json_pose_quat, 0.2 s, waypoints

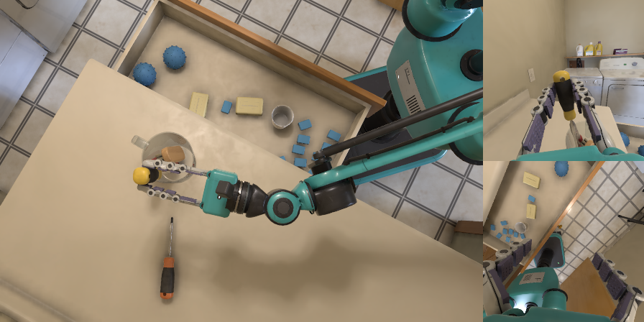R 496 -296 1135, 0 0 -100, -34 -94 0, 116. L 847 77 1191, 87 -49 4, -49 -86 15, 32. Camera 703 182 1951, -4 -11 -99, -96 29 0
{"right": {"position": [0.496, -0.296, 1.135], "rotation": [0.001, 0.985, -0.173, 0.001], "gripper": 0.116}, "left": {"position": [0.847, 0.077, 1.191], "rotation": [0.237, 0.681, -0.125, 0.681], "gripper": 0.032}}

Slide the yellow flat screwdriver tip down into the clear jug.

{"right": {"position": [0.495, -0.296, 1.135], "rotation": [0.000, 0.986, -0.169, 0.001]}, "left": {"position": [0.835, 0.070, 1.121], "rotation": [0.237, 0.686, -0.125, 0.676], "gripper": 0.000}}
